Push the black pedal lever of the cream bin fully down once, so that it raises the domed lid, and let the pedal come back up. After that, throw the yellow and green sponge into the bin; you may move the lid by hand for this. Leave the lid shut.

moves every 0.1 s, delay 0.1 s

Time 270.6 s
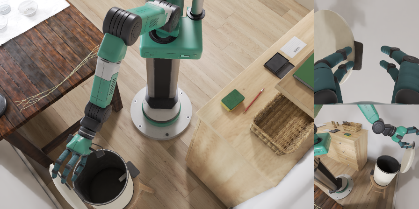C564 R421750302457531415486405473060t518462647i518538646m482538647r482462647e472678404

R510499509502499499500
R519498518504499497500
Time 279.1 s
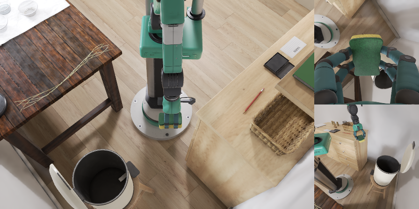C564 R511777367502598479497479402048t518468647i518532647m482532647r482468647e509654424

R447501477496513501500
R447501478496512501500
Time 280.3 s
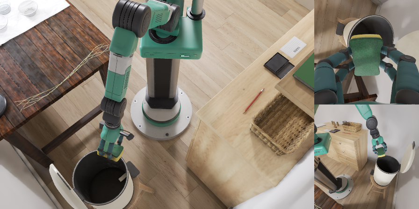C564 R450788336485592463462460416048t518468647i518532647m482532647r482468647e479671406

R480547477496501503500
R486550478496500503500
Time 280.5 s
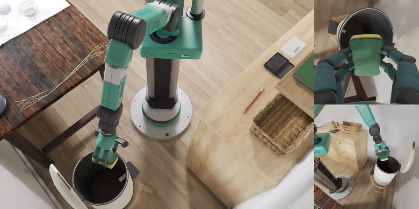C564 R445797331483590461462457418048t518468647i518532647m482532647r482468647e475679401

R490551479496499503500
R491550481496499502500
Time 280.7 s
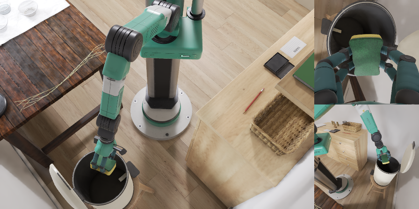C564 R442807327482589458463455419048t518468647i518532647m482532647r482468647e472688396

R493544483496499502500
R495533487497499502500r500505499
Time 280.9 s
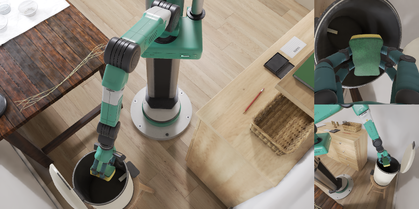C564 R440817323481588456464452420048t518468647i518532647m482532647r482468647e470698391

R497520492t500502500i500496500m500496499r500503499
R499509497499500501500t500497500i500503500m500503500r500497500
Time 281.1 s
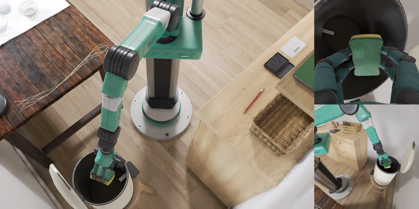C564 R439823320480587455465450420048t518468647i518532647m482532647r482468647e469705388

R500502499t500490500i500510500m500510500r500490500
Rt500488499i500512499m500512499r500488499
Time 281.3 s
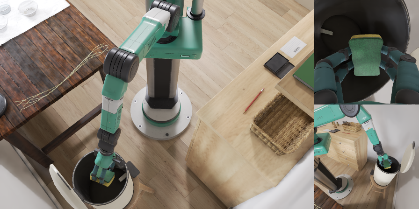C564 R439824320480587454466450421054t518465647i518535647m482535647r482465647e469707387

Rt500490499i500510499m500510499r500490499
Rt500495499i500506499m500506499r500495499
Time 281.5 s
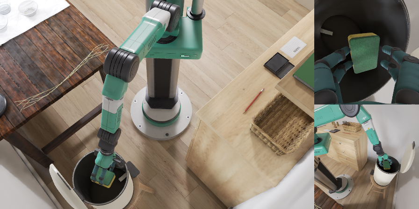C564 R439824320480586454466450421070t518457646i518542647m482542647r482457647e469707387

Rt500499500i500502500m500502500
hold
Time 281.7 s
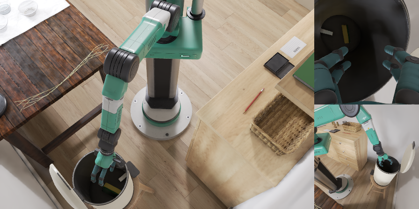C564 R439824320480586454466450421076t518454646i518546646m482546646r482454646e469707387

hold
hold
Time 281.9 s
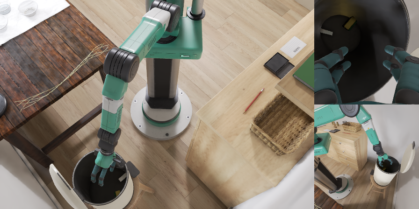C564 R439824320480586454466450421076t518454646i518546647m482546647r482454646e469707387

hold
hold
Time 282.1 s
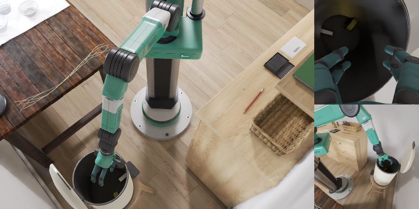C564 R439824320480586454466450421076t518454646i518546647m482546647r482454646e469707387

hold
hold
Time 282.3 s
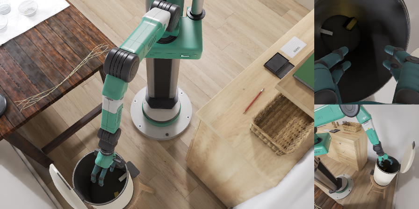C564 R439824320480586454466450421076t518454646i518546647m482546647r482454646e469707387

hold
R499491499499500501500
R498480499497500501500
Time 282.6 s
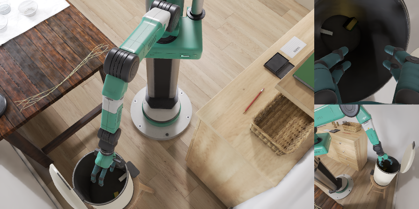C564 R439824320480586454466450421076t518454646i518546647m482546647r482454646e469707387

R496464499495501502500
R494454499494501503500
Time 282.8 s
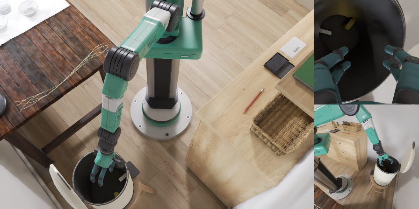C564 R439821319479585452466448422076t518454646i518546647m482546647r482454646e469705388

R493446497493501503500
R493443498493501503500
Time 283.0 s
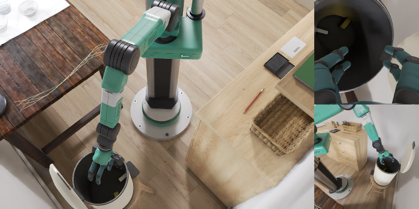C564 R438812319477583449466444424076t518454646i518546647m482546647r482454646e470698391

R493442498493501504500
R493442497492501504500
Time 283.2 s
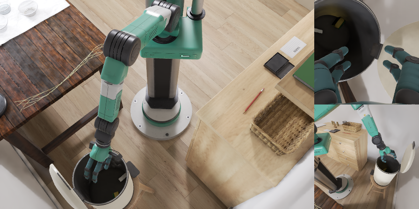C564 R436800319475580445467440427076t518454646i518546647m482546647r482454646e471690395

R493443497492501504500
R493442497492501503500
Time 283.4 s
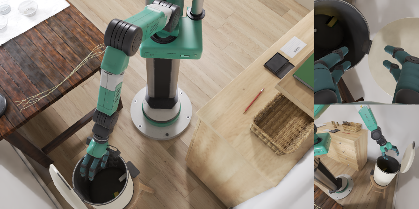C564 R435788318473576441469435431076t518454646i518546647m482546647r482454646e472683399

R492442497493501503500
R490445495493501504500
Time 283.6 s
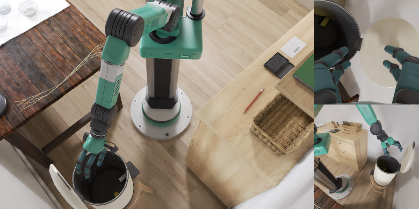C564 R433776317470572437470430435076t518454646i518546647m482546647r482454646e474676404

R483453487494501503500
R476464480495502502500
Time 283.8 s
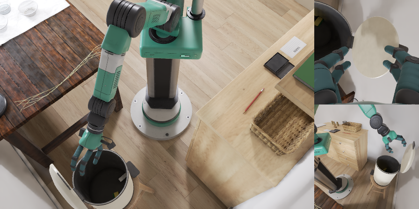C564 R432765316468568434471427439076t518454646i518546647m482546647r482454646e475671408

R469479473498502501500
R468492471499502501500
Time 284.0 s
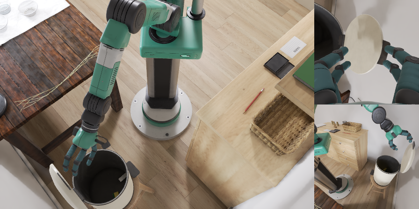C564 R427756312467565432471424442076t518454646i518546647m482546647r482454646e475671409

R473507475
R481520483499501500500
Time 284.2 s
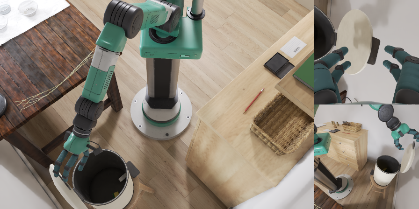C564 R421754306465564432471424443076t518454646i518546647m482546647r482454646e472675407

R490525491
R496522497
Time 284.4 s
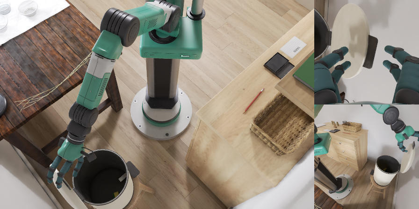C564 R416758302465564432470423443076t518454646i518546647m482546647r482454646e469680403

R500513500
R501506501500500500500
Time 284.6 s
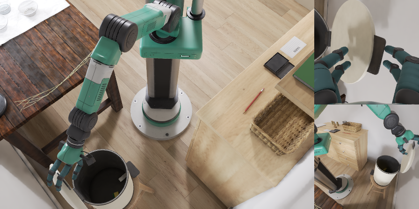C564 R415763301464564432470423443076t518454646i518546647m482546647r482454646e468683401

hold
R500500500
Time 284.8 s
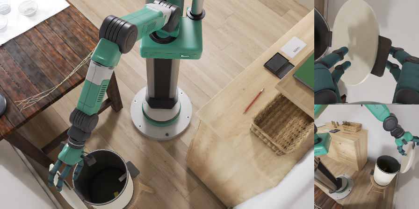C564 R416764302464564432470423443076t518454646i518546647m482546647r482454646e468684401

hold
R503500503
R509500509
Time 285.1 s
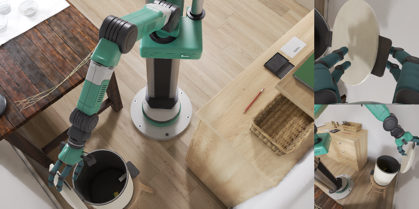C564 R416764302464564432470423443076t518454646i518546647m482546647r482454646e468684401

R518501517500499500500
R525502523500498500500
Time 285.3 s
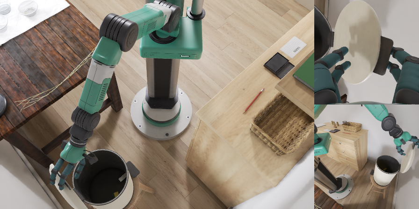C564 R418764304464564432470423443076t518454646i518546647m482546647r482454646e469682402

R529504527500497500500
R530505528
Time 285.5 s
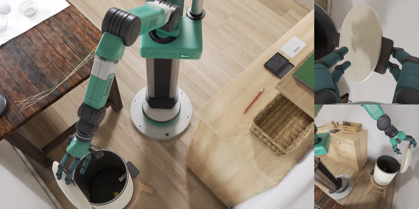C564 R423765309465564431472423443076t518454646i518546647m482546647r482454646e471678404

R531508529501498500500
R532512530501497500500
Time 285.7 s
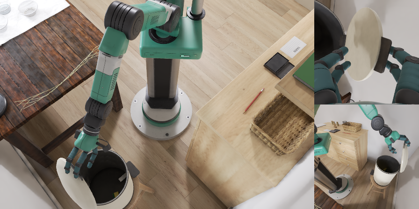C564 R429766315466564431472423443076t518454646i518546647m482546647r482454646e473674406

R533512530500497500500t500488500i500511500m500512500r500488500
R534508530500497499500t500477500i500523500m500524500r500476500
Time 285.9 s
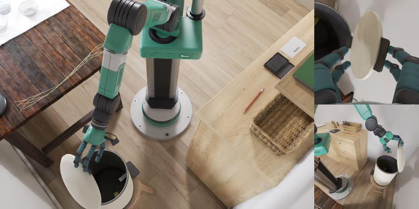C564 R436768321468564430474423442077t518454646i518546647m482546647r482454646e476671409

R537500531500496499500t500476500i500526499m500526499r500475500
R540493532500495500500t500485500i500517499m500516499r500483499
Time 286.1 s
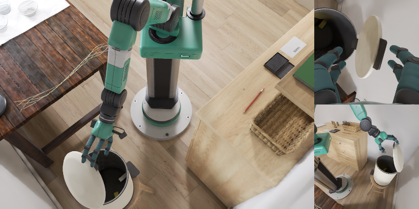C564 R443770327469564429475423441110t518437647i518562647m482563648r482437647e478668410

R541489533500495500500
R543487533501494500500t500498500
